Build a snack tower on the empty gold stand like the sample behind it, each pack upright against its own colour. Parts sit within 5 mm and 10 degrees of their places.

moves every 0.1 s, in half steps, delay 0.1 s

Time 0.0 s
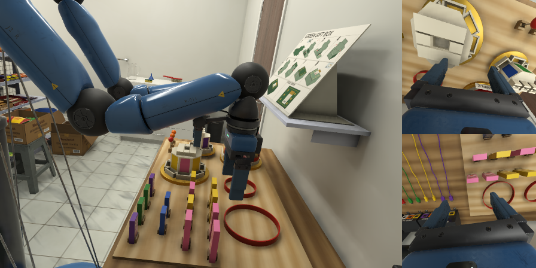C519 R527570374500600500494500600094e451535373 L507596505500600500494500600094e429545489

hold
L503490500
L507478499
L504468499
L494464499
L493474501
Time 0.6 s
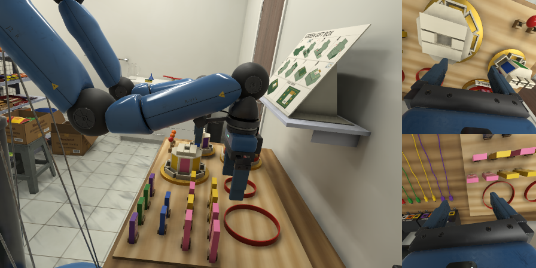C519 R527570374500600500494500600094e451535373 L507590505500600500494500600094e430545489

L496488501
hold
L500500500
hold
B502502503
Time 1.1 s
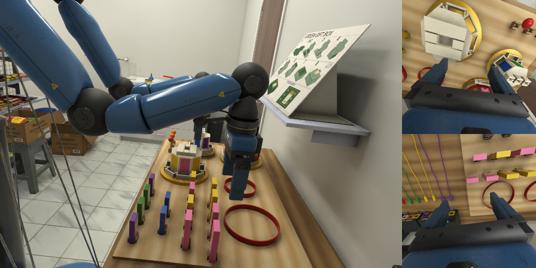C519 R527570374500600500494500600094e451535373 L507589505500600500494500600094e430545489

B508506509
B515512517
B521516524
B524518527
B523518526
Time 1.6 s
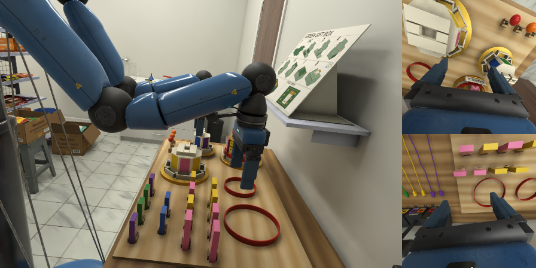C519 R538570392500600500487500599094e462535386 L509589521500600500488500599094e433545500

B519516522
B513510515
B506504507
hold
hold
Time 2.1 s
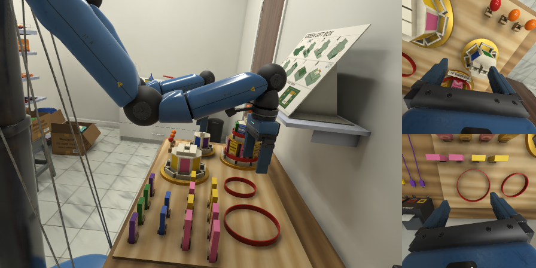C519 R546570406500600500482500598094e470535396 L510589534500600500483500598094e435545509

hold
hold
hold
hold
hold
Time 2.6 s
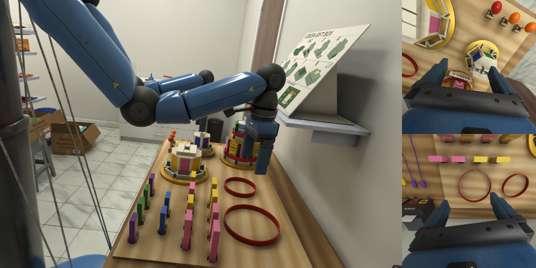C519 R546570406500600500482500598094e470535396 L510589533500600500483500599094e435545508

hold
hold
R499510493500500500460 L506500485500500500460
R503524490500504500460 L520506471500498497460
R506544485500512500460 L538512449504492492460
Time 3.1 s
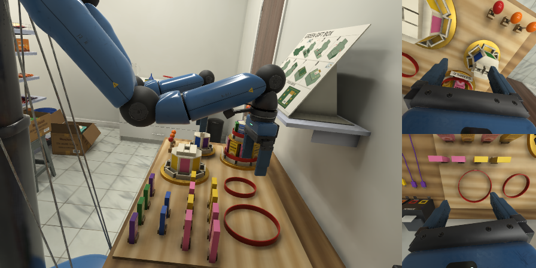C519 R545572405500600500483500599094e470535396 L511589531501600500483500598094e436545508

R505560478500520500500 L552516428506488485500
R506570472500528500500 L559522414507484479500
R506574469502532499460 L561526410508482475460
R508574471500532497460 L562526412508482475460
R507574474499532498465 L562528414507482477465
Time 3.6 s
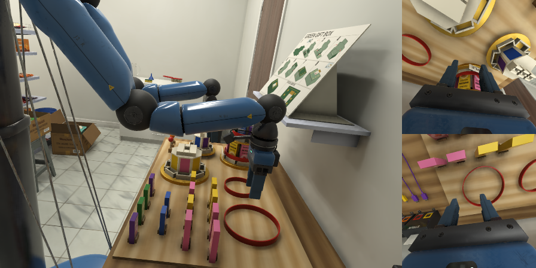C519 R547590398500600500507500600042e468537393 L526595510516598508469498595043e437545499

R508570475500530500500 L563530416507482477500
R508564475500524500500 L563532416508482478500
R506548482499514498500 L562530417507484479500
R503530488499506498500 L556526422505488483500
R501512494 L541518442504494489500
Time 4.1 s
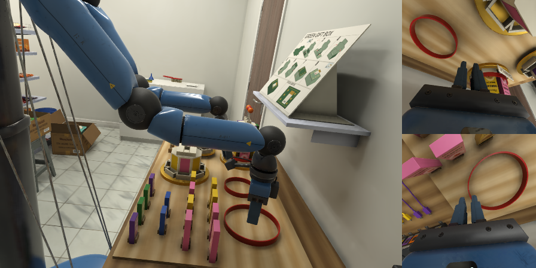C519 R549607392500600500528500596015e470535390 L543604486533593518454499589015e444541488

R499502498 L524510463
L509504485
L503500498
hold
hold
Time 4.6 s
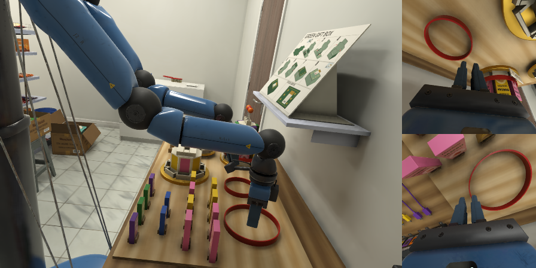C519 R549608392500600500528500596015e471535390 L548606479536591520452500588015e450535483

hold
L499500498
R500504500 L499504498
R500516500e500518500 L498516501e500518500
R500530500e499536498 L498530501e498536501
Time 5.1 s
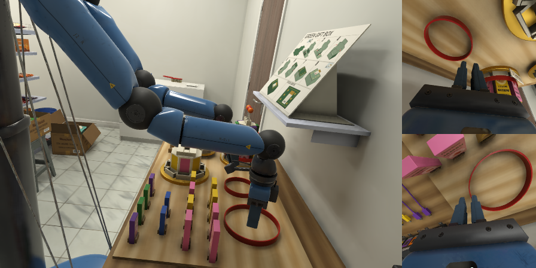C519 R549609392500600500528500596015e471536390 L548608479536591520452500588015e450537483

R498536501e499542498 L500536500500498500500e498542501
R500528500e500532500 L502528499e500530500
R500514500e500514500 L500514500500500500500e500514500
hold
hold
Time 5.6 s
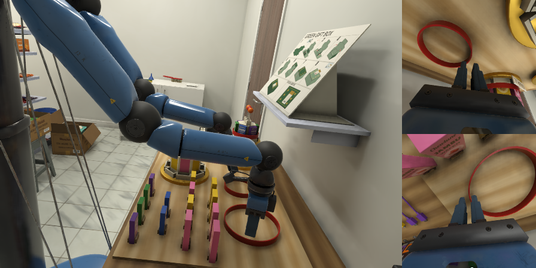C519 R549616392500600500528500596015e471543390 L548614479536591520452500588015e450543483

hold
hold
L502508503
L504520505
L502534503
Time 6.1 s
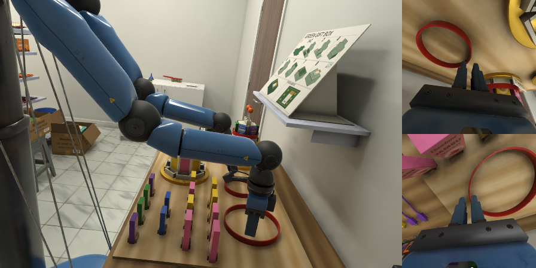C519 R549616392500600500528500596015e471543390 L548616480536591520452500588015e451542483

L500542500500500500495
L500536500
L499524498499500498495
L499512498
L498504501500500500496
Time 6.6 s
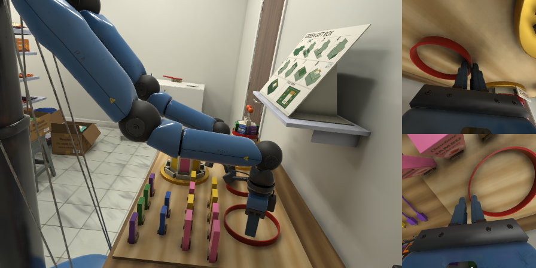C519 R549616392500600500528500596015e471543390 L548624480536591520452500588010e455539483

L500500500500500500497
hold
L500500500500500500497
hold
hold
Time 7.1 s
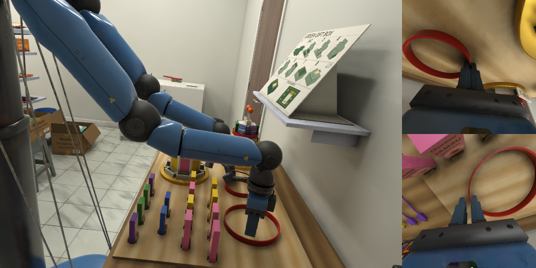C519 R549616392500600500528500596015e471543390 L548624480536591520452500588004e455539483

hold
L498484501500500500504
L497466505
L485448522
L471438544
L460440565
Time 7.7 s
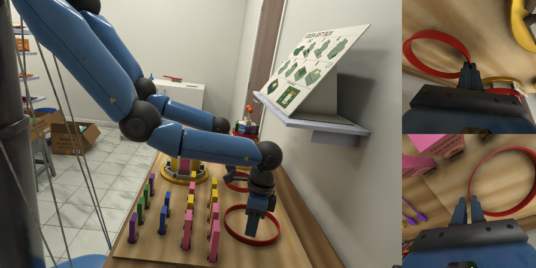C519 R549616392500600500528500596015e471543390 L547617482536591520452500588004e449544484

L451444580
L447450588
L449456590
L447458591
L447458591
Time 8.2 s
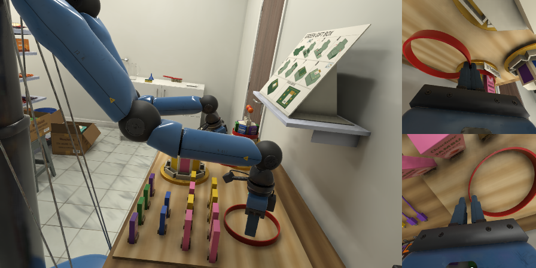C519 R549616392500600500528500596015e471543390 L533601506536591519452501588004e431556495

L448460592
L450462594
L454464596
L456468599
L457478601
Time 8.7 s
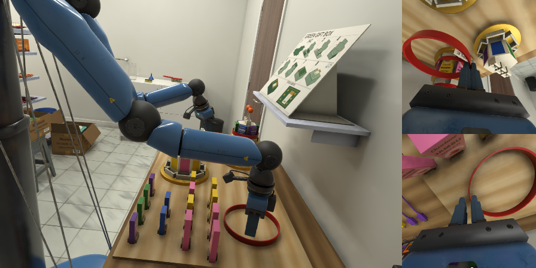C519 R549615392500600500528500596015e471543390 L519590531536591519452501588004e423558503

L460486601
L462494600
L466504592500502500500
L474514567
L484516538
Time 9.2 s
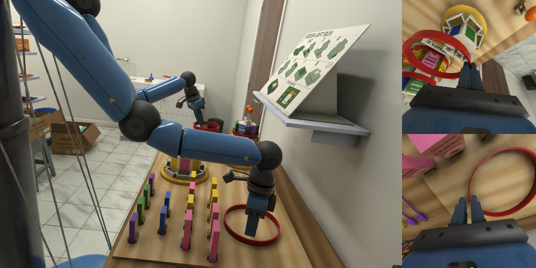C519 R549616392500600500528500596015e471543390 L509589558536591519453501588004e421558510

L492510516
hold
hold
hold
hold
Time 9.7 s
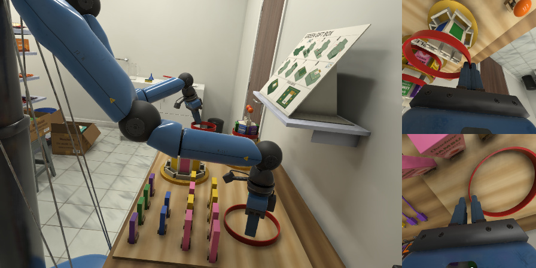C519 R549616392500600500528500596015e471543390 L508591561536591519453500588004e420558511

L500510500503500500500
L500524500
L499540498
L500552500
L500558500
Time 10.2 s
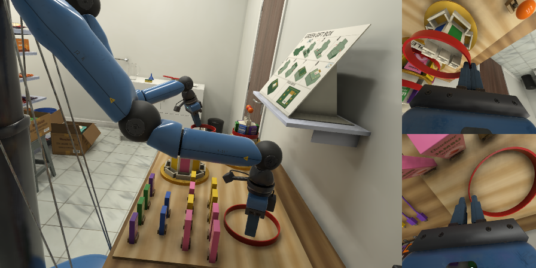C519 R549616392500600500528500596015e471543390 L508598561536591520453499588004e419559510

L499558498
L499552498
L500544500
L500530500
L500518500
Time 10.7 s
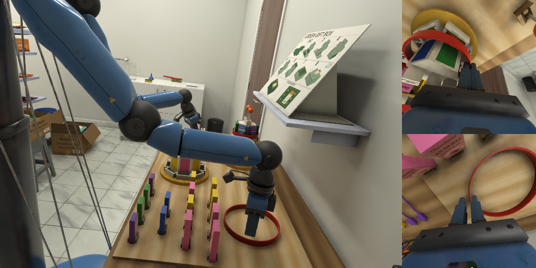C519 R549616392500600500528500596015e471543390 L508612561536591520453499588004e418559509

L499508498
hold
hold
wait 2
L500500500501500502510
L500500500500500500509
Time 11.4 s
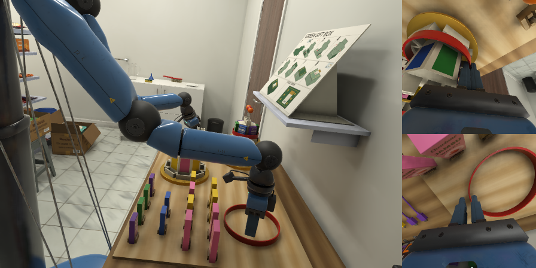C519 R549616392500600500528500596015e471543390 L508614561536591520453499588004e418559509

hold
hold
hold
L500498500
R500504500 L500492500
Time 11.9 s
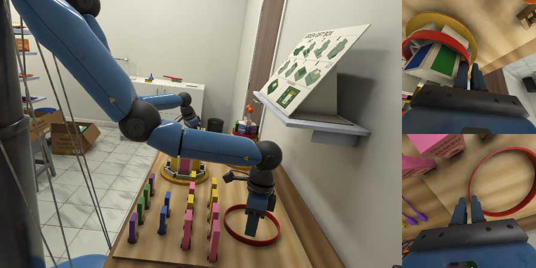C519 R549616392500600500528500596015e471543390 L508614561536591520453499588012e418559509

R501514502 L500480500
R501526502503502500500 L497466500
R500536500 L496452501501502502500
R500536500500500500495 L487446506500508500540
R500528500 L473444514500518500540
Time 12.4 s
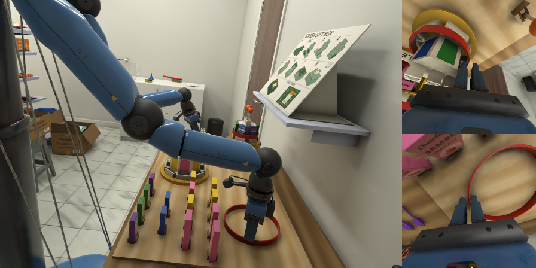C519 R549621392500600501529499596015e473541390 L507607561536591520453499588013e418559509

R498516501499500498495 L463454517498526501540
R498506501499500498497 L460462517498532501540
R498500501 L461470516500534500540
R500498500500500500497 L466476512500534500540
L468480508498532501539
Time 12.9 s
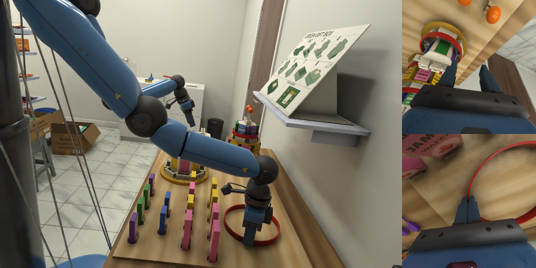C519 R549625392500600500528500596005e474539390 L498595566540591511477499597053e414560511

L472484507498530501500
L477486506500524500500
L481488505500514500500
R500500500500500500504 L485492504498508501500
hold
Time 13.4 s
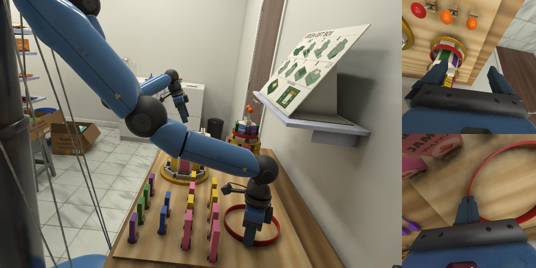C519 R549625392500600500528500596003e474539390 L491590568541591500501499600092e413560514

L498500501500500500500
hold
L500500500
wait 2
R500484500
R500466503
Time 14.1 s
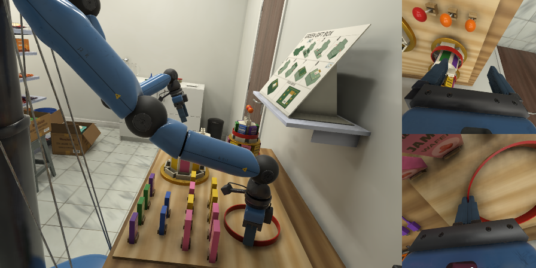C519 R549625392500600500528500596003e473540390 L490590568541591499502500600092e412560514

R497440515500498500500
R494420528501496502500
R494408541501494502500
R491408553500492500500
R482418563500492500500
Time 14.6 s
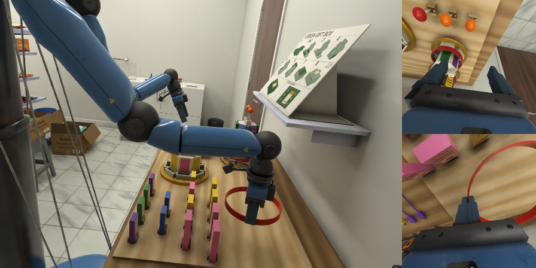C519 R549608398500600500526500597003e469544392 L490590568541591499502500600092e413560514

R466434573501490502500
R451456580501490502500
R440474582500490500500
R433486582500490500500
R431492583501492502500
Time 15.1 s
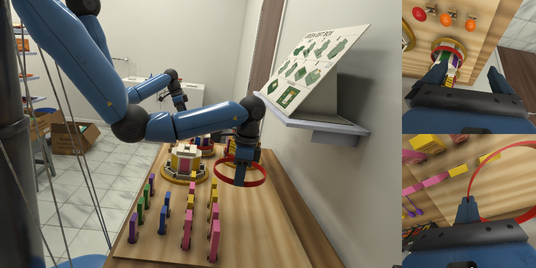C519 R537592420501600500516500599003e459550401 L490590568541591499502500600092e413560514

R431494583501492502500
R430496582500492500500
R430498582500492500500
R428498583501492502500
R430500582501492502500
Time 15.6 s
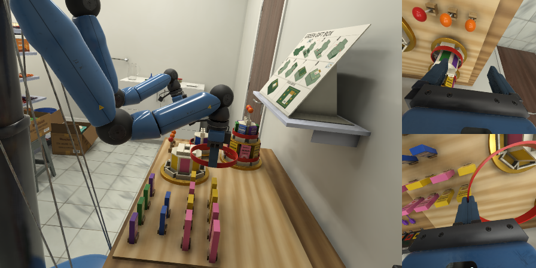C519 R519591441501600500509500600003e450554407 L490590568541591499502500600092e413560514

R431502581500492500500
R434508578500494500500
R439512572501496502500
R454512552
R474510531
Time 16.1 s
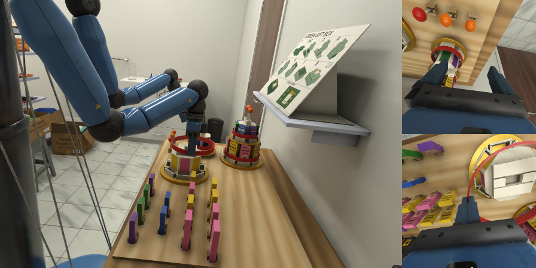C519 R501592463501600500503500600003e442555413 L490590568541591499502500600092e413560514

R488506514
hold
hold
hold
hold
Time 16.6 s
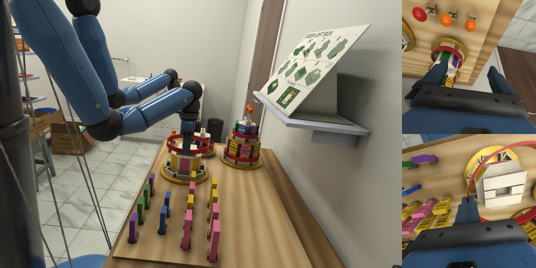C519 R497594467500600500503500600003e440555414 L490590568541591499502500600092e413560514

R499510498
R500524497500498500500
R500540497
R500554500502500499500
R500560500
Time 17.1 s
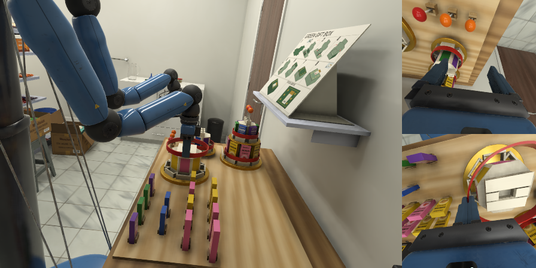C519 R497599467500600500502500600003e440556414 L490590568541591499502500600092e412560514

R500558500
R500552500
R498546501
R500532500
R500518500
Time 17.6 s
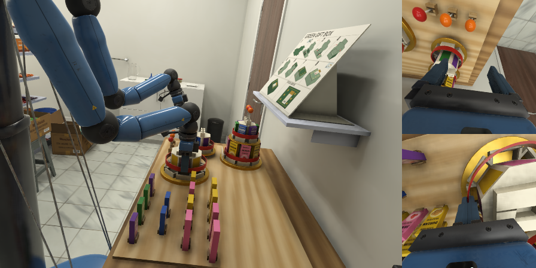C519 R497614467500600500502500600003e438557412 L490590568541591499502500600092e412560514

R500508500
hold
hold
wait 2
R499500498499500498510
R499500498500500500509
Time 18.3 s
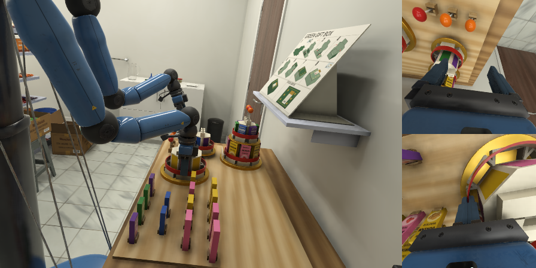C519 R497617467501600500502500600003e438557412 L490590568541591499502500600092e412560514

R500500500500500500500
R500500500
hold
hold
R500490500
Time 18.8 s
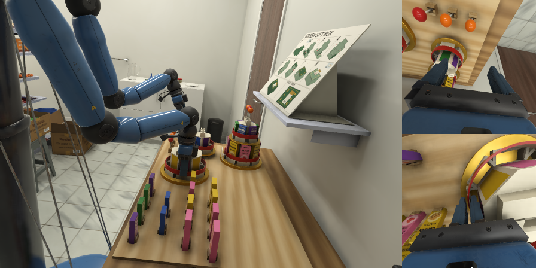C519 R497617467501600500502500600012e438557412 L490590568541591499502500600092e412560514

R500476500
R501456494
R502438486
R506430469500500500539
R512430444
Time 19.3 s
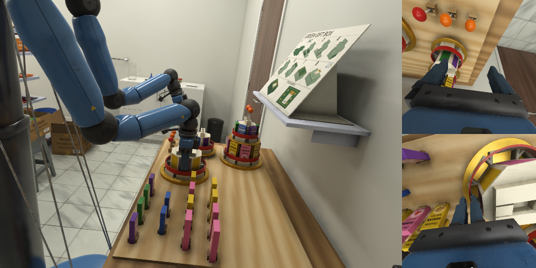C519 R498606464501600500502499600012e438557411 L490590568541591499502500600092e412560514

R517448422498500501500
R521474411
R520494420
R515504442
R508506468
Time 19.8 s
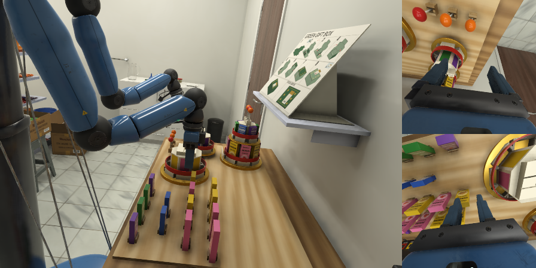C519 R502597444501600500502500600050e436559403 L490590568541591499502500600092e412560514

R503504488
hold
hold
hold
hold
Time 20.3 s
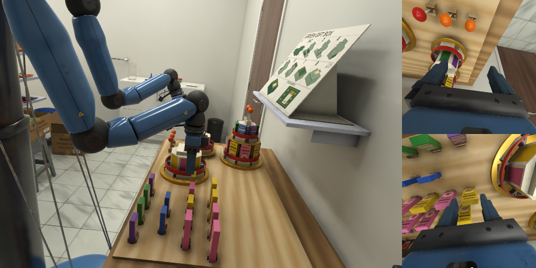C519 R503598442501600500502500600051e436559402 L490590568541591499502500600092e412560514

L509500495498496501494
L518502493500492503500
L524502491499484506500
L527502492497476510500
L528502490497470512494
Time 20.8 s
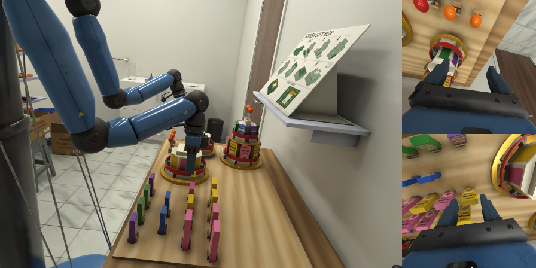C519 R503598442501600500502500600051e436559402 L495591566536593503490501600086e416559514

L528504488497468512500
L530504486497468512494
L530506486497468512500
L530508489497470512494
L528510488496472511500
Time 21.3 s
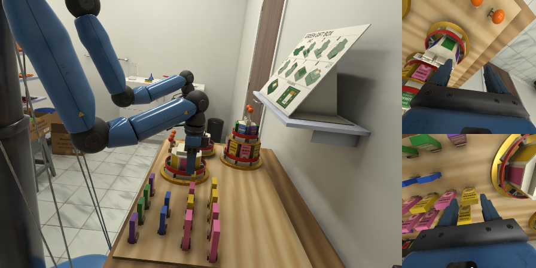C519 R503598442501600500502500600051e436559402 L503592563523597509461500592068e425555515

L526510487498482507494
L522508490500490503500
L513504494500496503494
L503500498
L499500498500500500494
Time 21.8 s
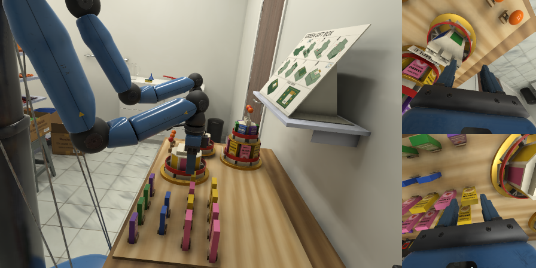C519 R503598442501600500502500600051e436559402 L508594561517598510452500588056e430553516

hold
L498498501500500500494
hold
L500500500500500500494
hold
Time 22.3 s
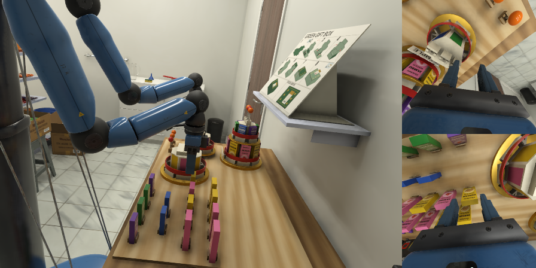C519 R503598442501600500502500600051e436559402 L508594561517598510452500588038e430553516

L500500500500500500494
hold
L500498500500500500494
hold
L499498498502500499494
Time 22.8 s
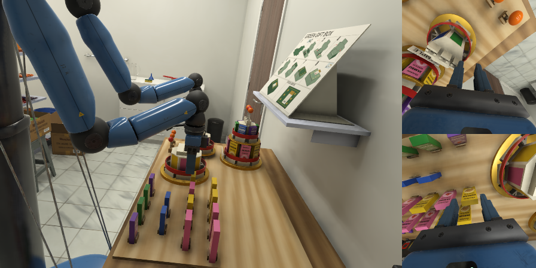C519 R503598442501600500502500600051e436559402 L508594561517598510452500587026e430553516

hold
L500500500500500500494
hold
L500506500
L498520501
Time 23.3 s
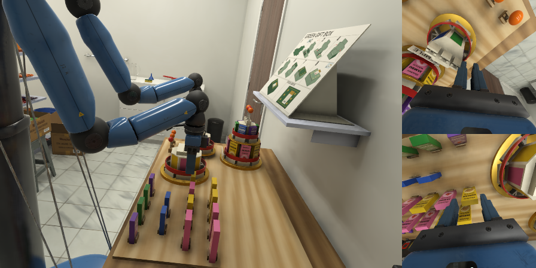C519 R503598442501600500502500600051e436559402 L508595561518598511452499587014e430553515

L498534501
L499546498
L499556498499502498500
L500558500
L497558500500500500495
